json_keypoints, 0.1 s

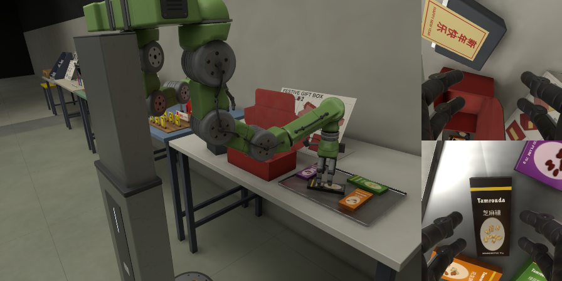R 523 -285 56, -1 0 -100, 90 44 0, 66, tips 18 -41 147, 18 40 147, -18 40 147, -18 -40 147. L 532 302 199, 8 -30 -95, 97 26 0, 66, tips 18 41 146, 18 -41 147, -18 -41 147, -18 41 147. Base. Camera -372 -832 598, 54 76 -36, 80 -60 -7
{"right": {"points": [523.9, -285.4, 175.6, 484.8, -304.1, 55.8, 561.6, -266.4, 55.4], "thumb": [18.4, -41.1, 146.7], "index": [18.4, 40.4, 146.8], "middle": [-18.4, 40.4, 146.8], "ring": [-18.4, -40.5, 146.8]}, "left": {"points": [522.4, 338.3, 312.9, 573.6, 313.3, 198.9, 490.6, 290.9, 199.0], "thumb": [18.4, 41.0, 146.5], "index": [18.4, -40.9, 146.7], "middle": [-18.4, -40.9, 146.7], "ring": [-18.4, 40.6, 146.6]}, "base": [0.0, 0.0, 0.000]}

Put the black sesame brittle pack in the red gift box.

{"right": {"points": [525.0, -288.3, 151.8, 486.3, -307.2, 31.9, 563.5, -269.3, 31.8], "thumb": [18.4, -41.5, 146.8], "index": [18.4, 40.7, 146.8], "middle": [-18.4, 40.7, 146.8], "ring": [-18.4, -40.7, 146.8]}, "left": {"points": [522.3, 338.3, 313.0, 573.5, 313.3, 199.0, 490.4, 290.8, 199.1], "index": [18.4, -41.3, 146.7], "middle": [-18.4, -41.3, 146.7], "ring": [-18.4, 41.0, 146.7]}, "base": [-0.1, 0.1, 0.000]}
